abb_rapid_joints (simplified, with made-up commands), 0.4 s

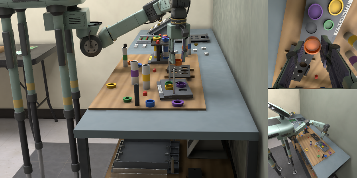R joints -7 114 81 87 65 104 -6, 617 -327 135, -2 7 -100, -98 -21 0, 35. Torso joints 573. Base. Camera 386 -1836 502, 2 95 -31, 100 -4 -5
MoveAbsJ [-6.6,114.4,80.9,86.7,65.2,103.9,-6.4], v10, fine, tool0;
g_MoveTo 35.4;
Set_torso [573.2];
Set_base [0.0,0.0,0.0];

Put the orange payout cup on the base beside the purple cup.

MoveAbsJ [-6.5,110.7,84.4,90.1,68.8,99.1,-7.8], v150, fine, tool0;
g_MoveTo 0.4;
Set_base [-0.1,0.0,0.0];
